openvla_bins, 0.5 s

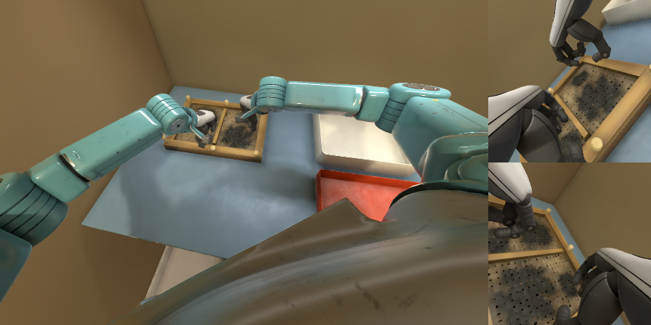R 13 -143 646, -2 50 86, -34 -82 47, 21, tips 16 21 106, 17 72 107, 6 43 74. L -117 -84 613, 1 51 86, -34 81 -48, 22, tips 16 -21 107, 17 -73 108, 7 -44 74. Base. Head -26 57. Camera 560, 0 -54 -84

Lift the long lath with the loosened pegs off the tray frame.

129 124 128 128 128 128 57 128 128 128 128 128 128 128 128 128 128 126 125 132 113 101 57 128 128 128 128 128 128 128 128 128 128 128 128 128 128
